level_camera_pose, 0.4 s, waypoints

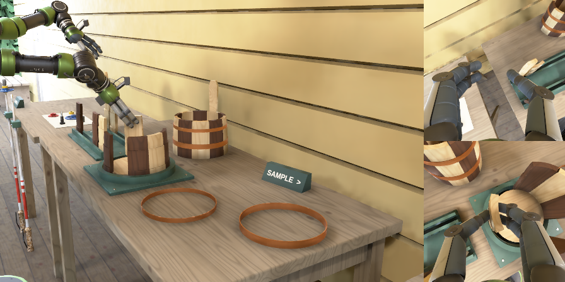R -261 329 1401, 61 80 1, 16 -11 -98, 6, tips 0 -13 144, 12 10 146, -12 9 146. L -498 151 1910, 69 70 17, 4 21 -98, 43, tips 0 31 146, 12 -30 147, -12 -30 147. Base. Camera 481, 0 27 96, 100 0 0
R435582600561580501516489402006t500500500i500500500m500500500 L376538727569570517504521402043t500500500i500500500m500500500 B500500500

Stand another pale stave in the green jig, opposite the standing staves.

R435585600561580501516489402000t500528485i500474486m500475486 L376538727569571516503520402044
